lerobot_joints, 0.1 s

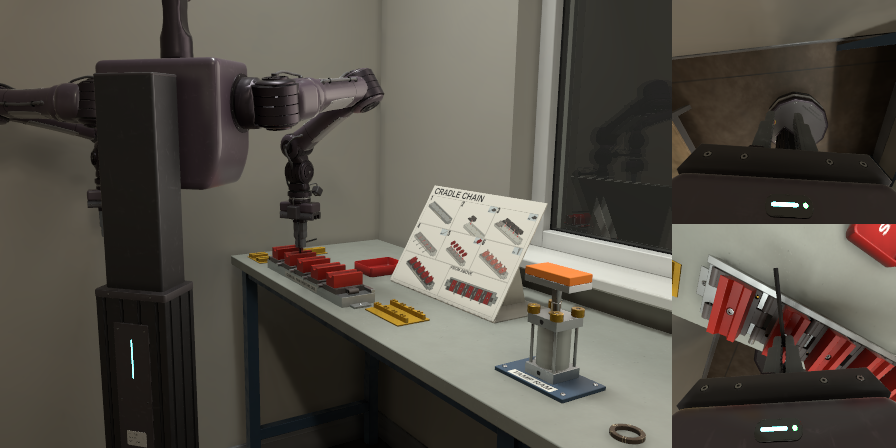R joints 99 26 -124 96 -60 5 -9, 477 -129 99, 0 -1 -100, -21 -98 1, 4. L joints 80 97 -96 132 -77 -10 -22, 284 369 140, -1 0 -100, 57 -82 -1, 26. Torso joints 791. Base. Camera -1213 -740 471, 94 28 -17, 29 -96 0
{"right_j1.pos": 99.5, "right_j2.pos": 26.0, "right_j3.pos": -124.2, "right_j4.pos": 95.7, "right_j5.pos": -59.6, "right_j6.pos": 5.2, "right_j7.pos": -9.0, "right_grip.pos": 4, "left_j1.pos": 79.8, "left_j2.pos": 96.8, "left_j3.pos": -96.5, "left_j4.pos": 131.7, "left_j5.pos": -76.8, "left_j6.pos": -10.2, "left_j7.pos": -21.6, "left_grip.pos": 23, "t1.pos": 791.4, "forward.pos": 0.0, "left.pos": 0.0, "turn_left.pos": 0.0}

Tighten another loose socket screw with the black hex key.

{"right_j1.pos": 102.1, "right_j2.pos": 24.7, "right_j3.pos": -127.9, "right_j4.pos": 96.8, "right_j5.pos": -56.3, "right_j6.pos": 6.7, "right_j7.pos": -33.0, "right_grip.pos": 0, "left_j1.pos": 79.8, "left_j2.pos": 96.9, "left_j3.pos": -96.4, "left_j4.pos": 131.8, "left_j5.pos": -76.9, "left_j6.pos": -10.1, "left_j7.pos": -21.5, "left_grip.pos": 23, "t1.pos": 791.3, "forward.pos": -0.2, "left.pos": -0.1, "turn_left.pos": 0.0}
